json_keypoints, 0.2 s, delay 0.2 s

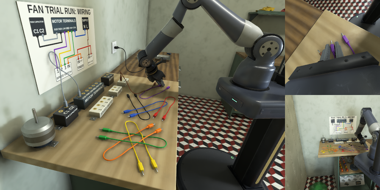R 417 -248 16, -55 -34 -76, -53 85 1, 19. Base. Camera 649 649 388, -12 -89 -44, -99 10 6
{"arm": {"points": [482.5, -207.9, 107.6, 426.9, -264.9, 15.8, 406.3, -232.0, 16.1]}, "base": [0.0, 0.0, 0.000]}

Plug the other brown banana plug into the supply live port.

{"arm": {"points": [482.4, -207.8, 108.0, 422.4, -257.6, 16.0, 410.8, -239.1, 16.2]}}
